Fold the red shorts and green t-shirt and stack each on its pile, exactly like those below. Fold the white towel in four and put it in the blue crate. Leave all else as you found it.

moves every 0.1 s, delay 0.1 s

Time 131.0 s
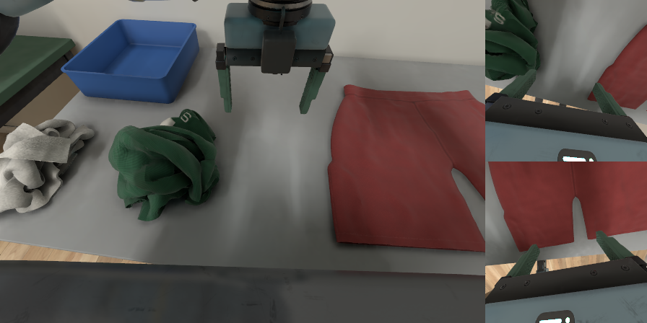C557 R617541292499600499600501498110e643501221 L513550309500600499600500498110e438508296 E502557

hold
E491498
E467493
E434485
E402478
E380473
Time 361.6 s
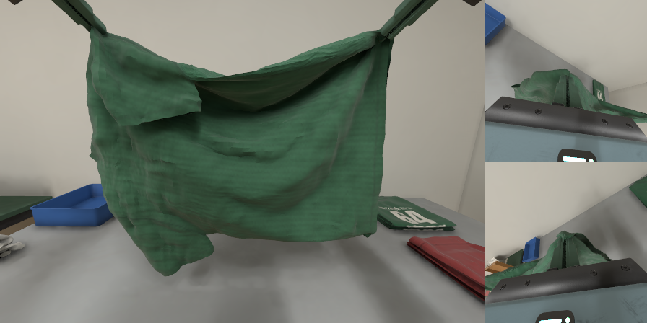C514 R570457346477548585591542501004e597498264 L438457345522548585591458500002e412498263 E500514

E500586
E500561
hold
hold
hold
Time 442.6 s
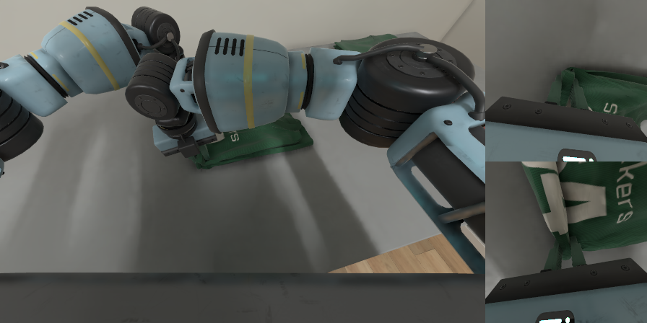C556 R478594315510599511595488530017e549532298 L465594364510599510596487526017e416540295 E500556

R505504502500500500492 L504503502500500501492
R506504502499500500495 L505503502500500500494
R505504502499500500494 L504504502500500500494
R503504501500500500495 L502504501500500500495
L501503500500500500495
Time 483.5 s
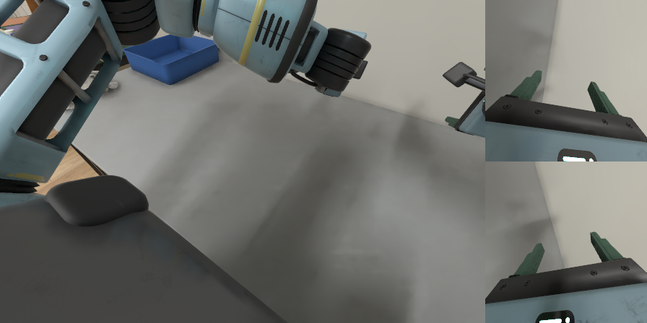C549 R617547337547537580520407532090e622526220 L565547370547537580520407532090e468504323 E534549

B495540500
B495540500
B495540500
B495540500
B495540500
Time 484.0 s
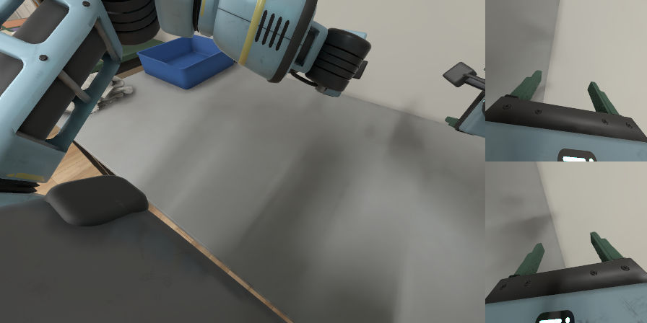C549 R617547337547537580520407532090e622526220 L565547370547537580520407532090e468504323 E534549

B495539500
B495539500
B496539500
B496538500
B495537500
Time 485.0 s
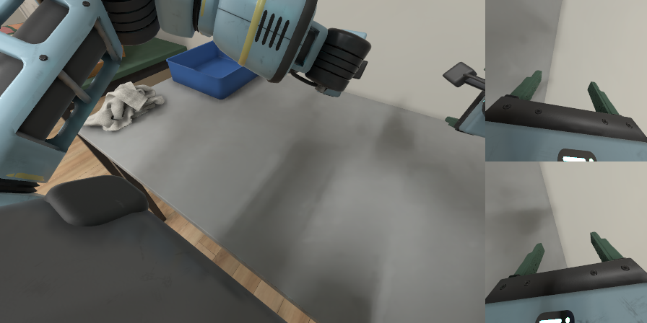C549 R617547337547537580520407532090e622526220 L565547370547538580520407532090e467504323 E534549

B496534500
B496534500
B496533500
B496532500
B496532500
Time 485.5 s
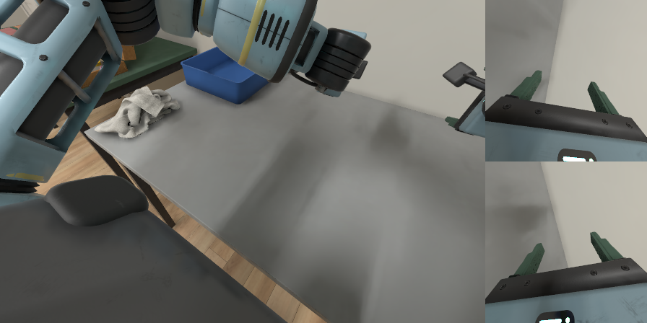C549 R617547337547537580520407532090e620526221 L565547370547537580520407532090e466504324 E535549

B496531500
B497530500
B497529500
B497529500
B496528500
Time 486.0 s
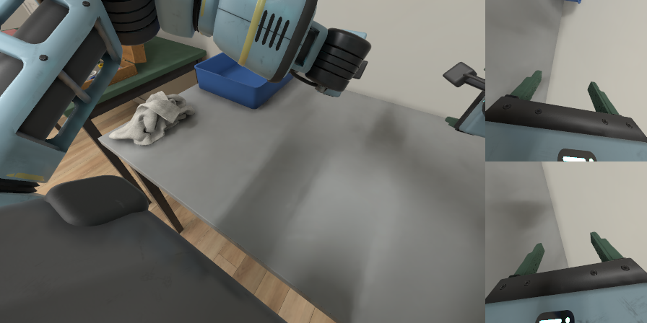C549 R617547337547537580520407532090e621526220 L565547370547537580520407532090e467504324 E534549

B496527500
B497526500
B497525500
B497524500
B497523500
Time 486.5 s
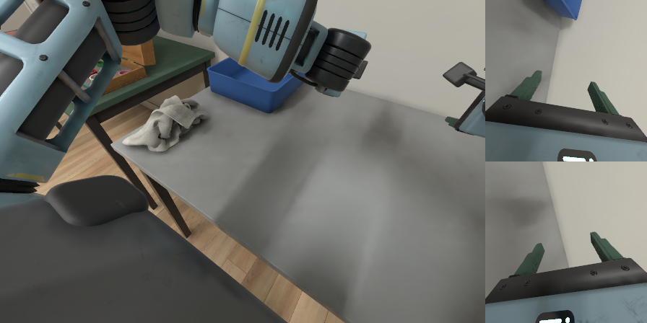C549 R617547337547537580520407532090e621526220 L565547370547538580520407532090e467504324 E534549

B498522500
B498521500
B497520500
B497519500
B498518500
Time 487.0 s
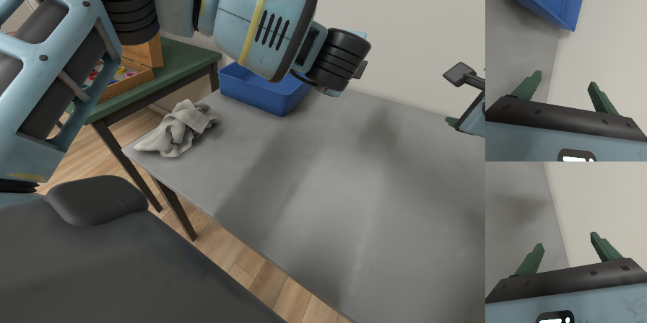C549 R617547337547537580520407532090e621526221 L565547370547538580520407532090e466504324 E534549

B498517500
B498515500
B498514500
B499513500
B499513500
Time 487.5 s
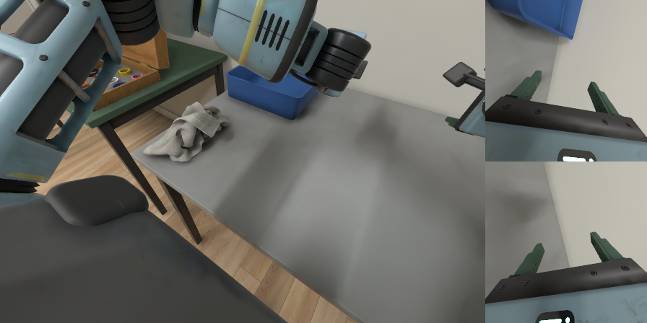C549 R617547337547537580520407532090e621526221 L565547370547537580520407532090e466504324 E534549

B499512500
B498510500
B498509500
B499508500
B500506500
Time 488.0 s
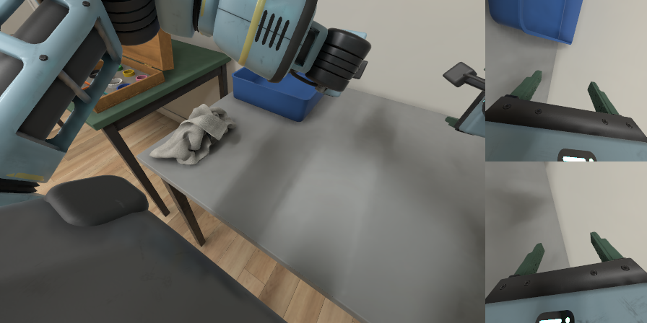C549 R617547337547537580520407531090e620526221 L565547371547537580520407532090e466504324 E534549

B500505500
B499504500
B499503500
hold
B500501500
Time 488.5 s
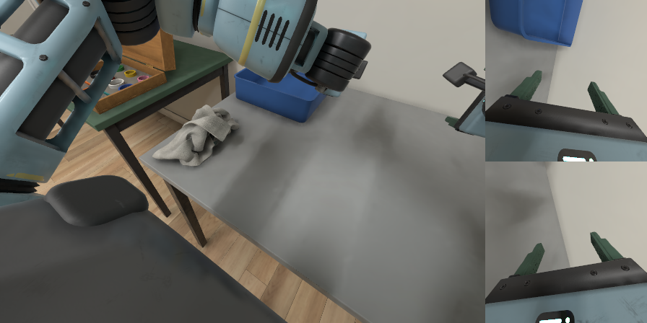C549 R617547337547537580520407532090e620526221 L565547370547537580520407532090e466504324 E535549

hold
hold
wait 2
B500501501
B501505506
B502513516
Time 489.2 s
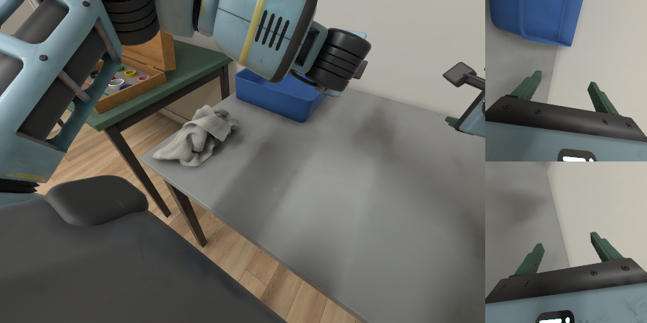C549 R617547337547537580520407532090e620526221 L565547370547537580520407532090e465504324 E534549

B503520525
B503523527
B503519523
B502511514
hold
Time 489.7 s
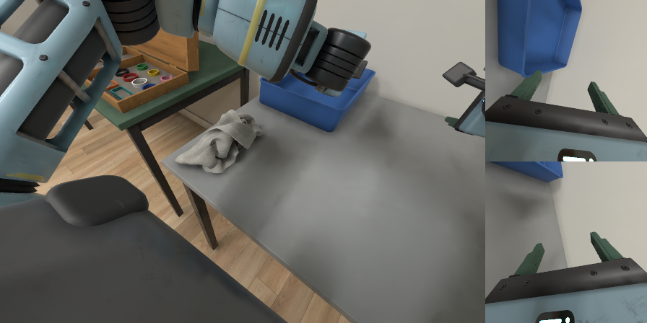C549 R617547337547537580520407532090e620526221 L565547370547537580520407532090e466504324 E535549

hold
hold
hold
hold
hold
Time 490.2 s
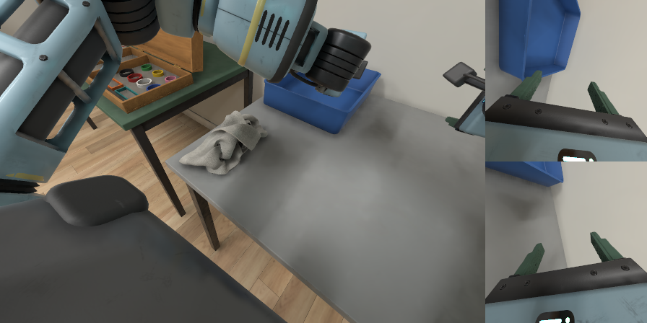C549 R617547337547537580520407532090e620526221 L565547370547537580520407532090e466504324 E534549

hold
R497499496499502503500 L495497503
R494499492498505506497 L489494506501500500497
R492498490498506507500 L484492508501501499500e481502506
R491498490497506507500 L482491509501501499497e478508509
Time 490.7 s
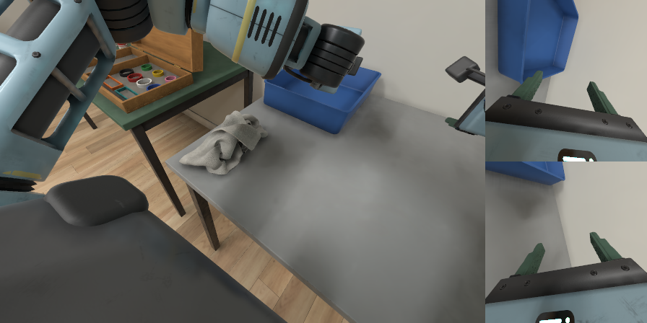C549 R615547335548542577527409532087e620525221 L562545372547537580520407531087e463503325 E534549

R491499489497507508500 L481490510
R491499488497507508500 L479489511501500499497
R491499487497507509500 L477487512
R490499487497508510497 L476487513501501499497e471506505
R489500487496509510500 L475487514501501499500e470509505
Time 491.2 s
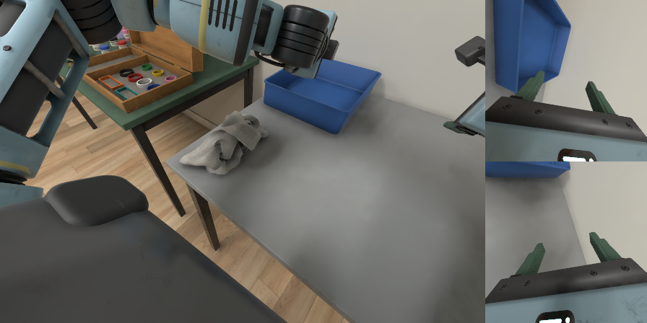C549 R610546328550554568545417532087e619523222 L550539378548535580519406529078e450505328 E534549

R488500487496509510497 L473488515501501499497e470505502
R488500486496509511500 L473486514502501499500e471503500
R488500485496509511500 L473485514502500499497e471509501
R487501485496510512500 L473486514501500499500
R487501486496510512497 L472487515501501499497
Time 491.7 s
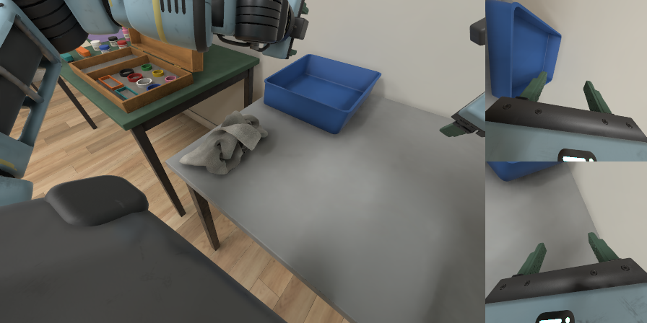C549 R603546319548570553569433527082e616520225 L534531386550532580517405527072e430509329 E534549

R487501486495510512500 L472485515e473510498
R486501485495511513500 L473486514501501499497e475512498
R486501485496511513500 L475487514502501499500e478509497
R486502485495511513496 L476486513e479511497
R486502486495511514500 L477488512501500499500
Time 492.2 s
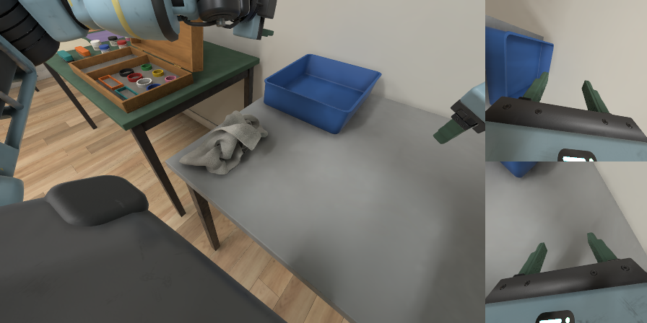C549 R596546312540583538585451518075e615519227 L520524393552529580516404524066e419513327 E535549

R486502487496511514500e499499501 L478490512501500499496
R485502488498511514500 L480490510501501499500
R484502489500511514500 L482491509
R482504491501511514500 L484492508501500499500
R480504493501511514496 L488493507
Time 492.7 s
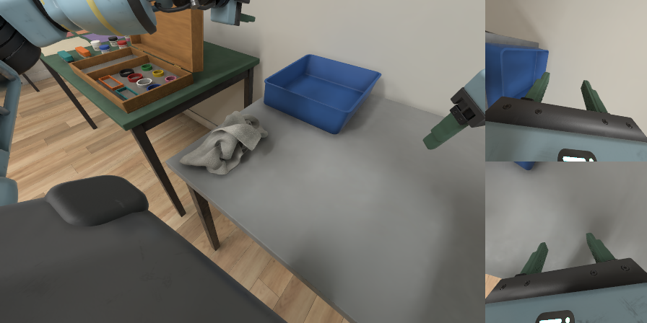C549 R588548305522593528597477500075e615520227 L509518399554527580515404522062e410517325 E535549

R479504495501512514500 L493496504
R478504497502512515500 L498498501500500500497
R476506499502511515500
R475507500502511515500
R474507501501511514500
